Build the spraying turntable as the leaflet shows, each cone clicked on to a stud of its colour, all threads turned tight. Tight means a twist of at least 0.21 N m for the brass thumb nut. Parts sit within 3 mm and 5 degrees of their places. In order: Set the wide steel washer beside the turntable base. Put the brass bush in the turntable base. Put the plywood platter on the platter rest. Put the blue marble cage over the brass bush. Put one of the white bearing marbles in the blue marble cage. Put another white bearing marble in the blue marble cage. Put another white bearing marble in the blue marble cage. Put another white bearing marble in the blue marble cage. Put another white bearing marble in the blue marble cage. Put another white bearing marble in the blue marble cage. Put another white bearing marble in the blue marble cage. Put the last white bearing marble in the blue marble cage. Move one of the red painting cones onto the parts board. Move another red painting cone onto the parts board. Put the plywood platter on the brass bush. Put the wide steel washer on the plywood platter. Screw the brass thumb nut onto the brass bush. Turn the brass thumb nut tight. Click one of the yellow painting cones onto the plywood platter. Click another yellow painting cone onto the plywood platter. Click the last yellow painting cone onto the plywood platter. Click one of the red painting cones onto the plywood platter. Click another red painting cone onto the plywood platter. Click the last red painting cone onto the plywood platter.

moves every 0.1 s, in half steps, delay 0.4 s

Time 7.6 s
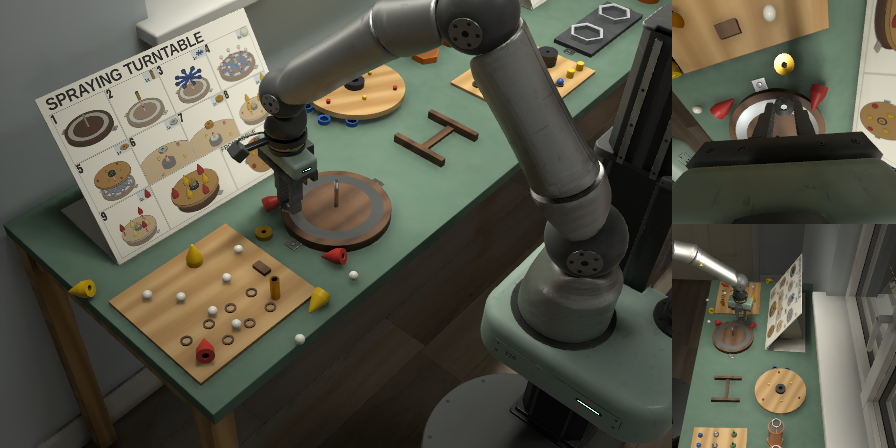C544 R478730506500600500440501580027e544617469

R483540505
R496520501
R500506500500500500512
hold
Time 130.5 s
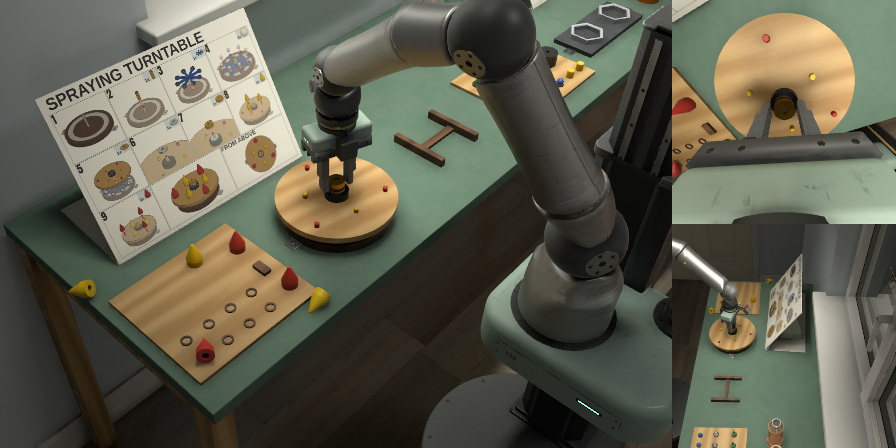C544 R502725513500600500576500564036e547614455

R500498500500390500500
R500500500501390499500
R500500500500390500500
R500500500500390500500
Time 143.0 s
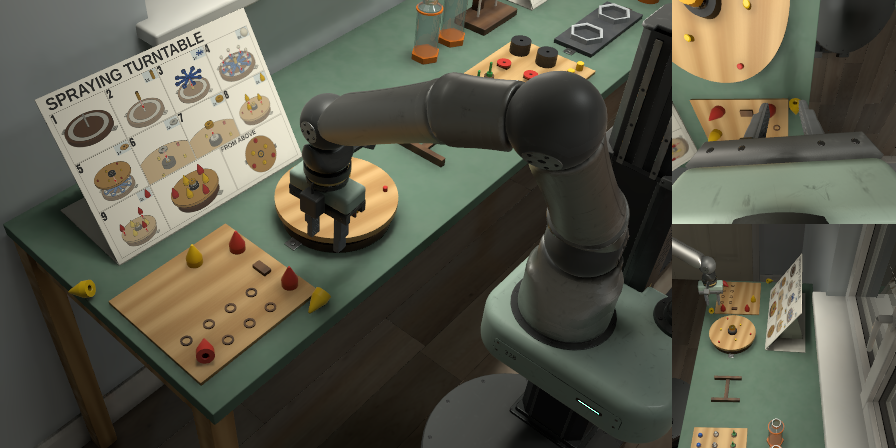C544 R497720470497600503579504439042e558618414

hold
hold
hold
R497522500500498500500
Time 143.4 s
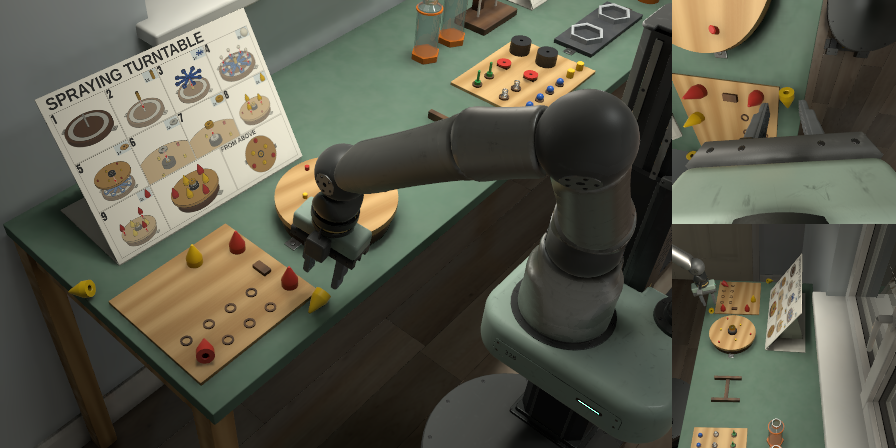C544 R496727461487599510582516445042e563619409

R496542501500496500500
R497548503
R499544501
R497536500
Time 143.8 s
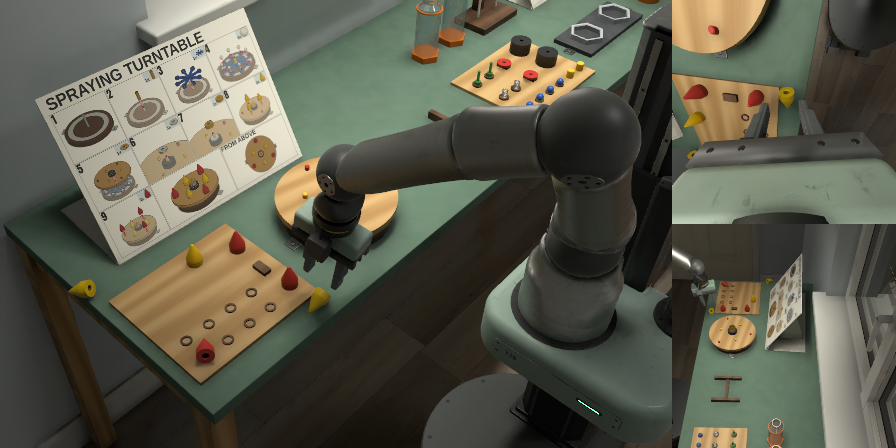C544 R496729461487599509582516445042e562619410

R499524501
R500512500
hold
hold
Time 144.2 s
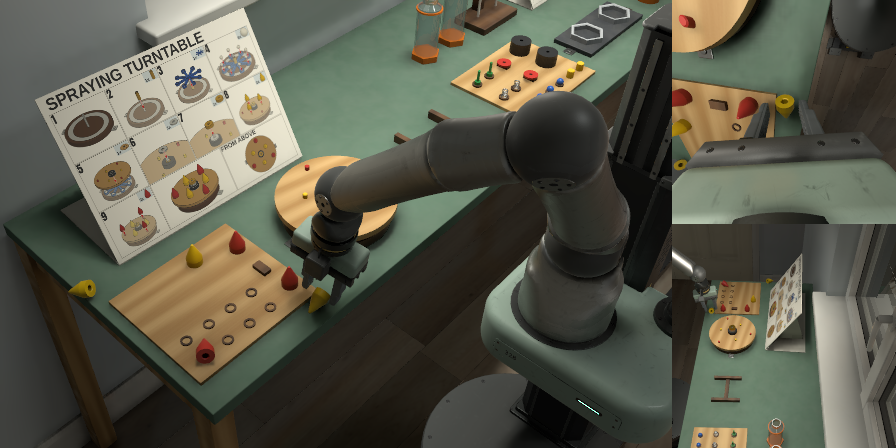C544 R495739461487599509583516446042e555622411

R500498500500500500482
hold
R500500500
hold
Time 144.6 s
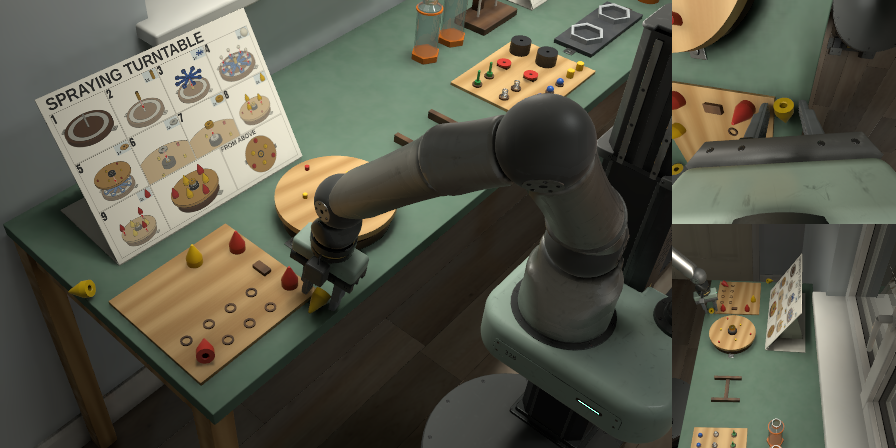C544 R495740461487599509583516446042e554622411

R500500500500500500496
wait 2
R503480503495500491500
R511462509490500484500
R532466528489504483500
R547482546488508484500
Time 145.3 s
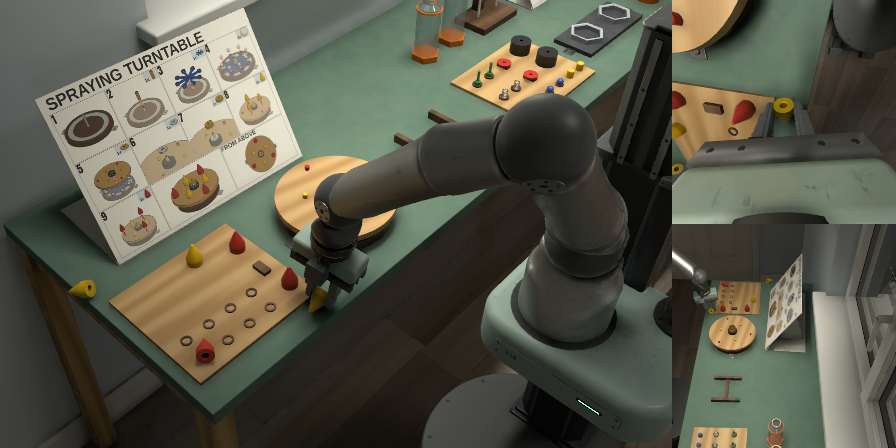C544 R495740461487599509583516446027e554622411

R548506553490508490500
R544524549496506496500
R526530530501504499500
R510528513
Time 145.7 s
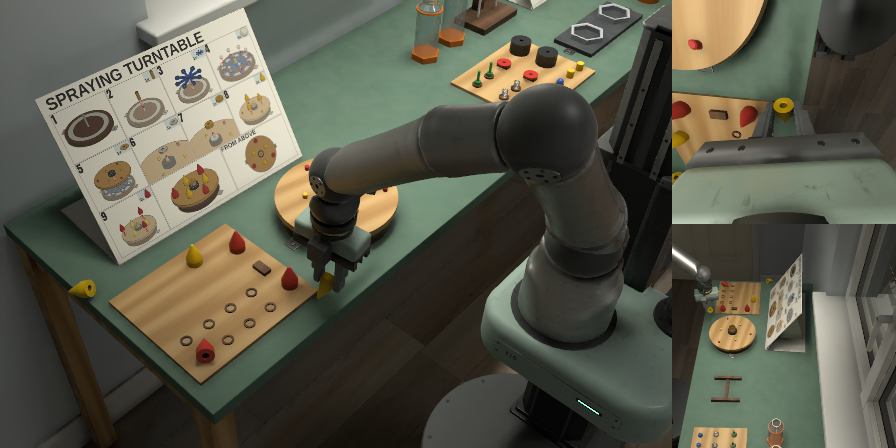C544 R501734467498600501582502443027e553620416

R503516503
R501504501500500500515
hold
hold
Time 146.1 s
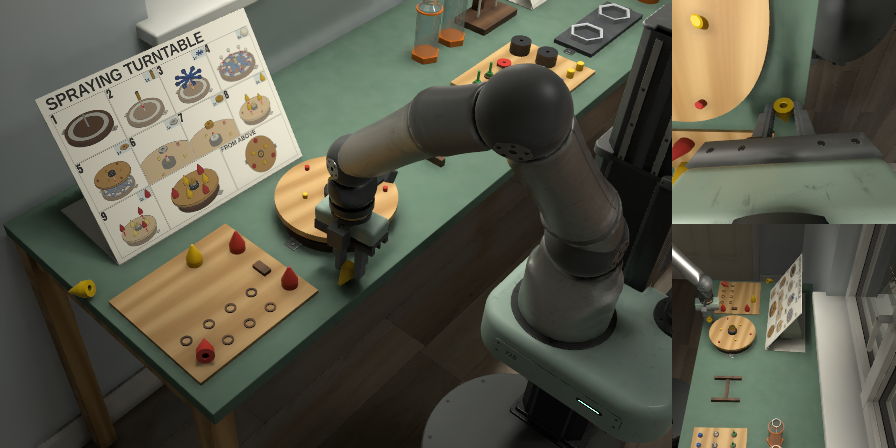C544 R507739474500600500580500440027e549619421

hold
hold
hold
R500502500517500486500
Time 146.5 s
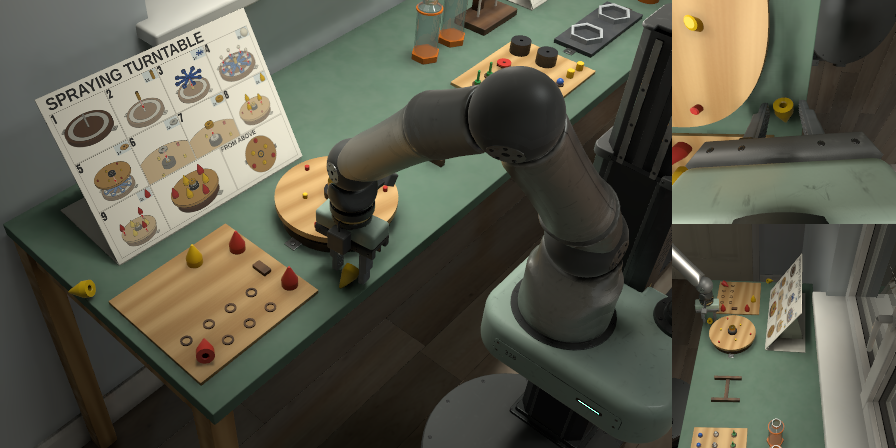C544 R508740474501600500580500440042e548620421

R500500500537500472500e480576384
R499500499552500464500
R500500503555500462500
R499500501543500467500
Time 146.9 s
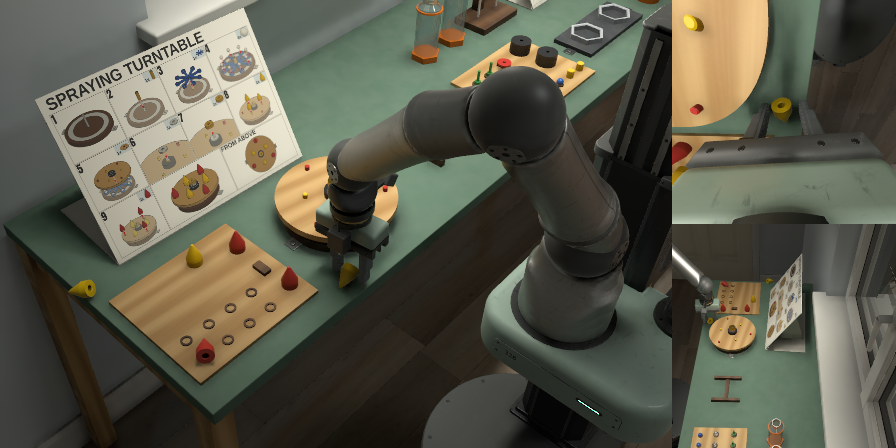C544 R508740475502600501580499440042e548620421

R501500501530500477500
R501502501516500488500
hold
R500500500500500500500
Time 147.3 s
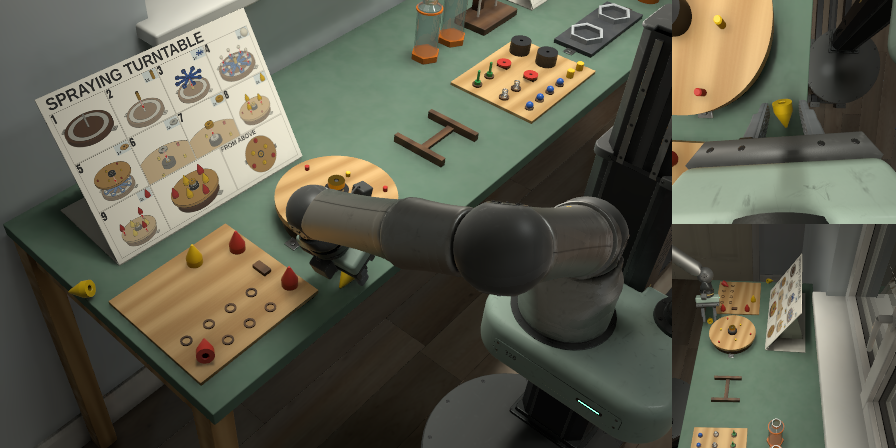C544 R507740474530587540580500440042e542648390

hold
hold
hold
hold
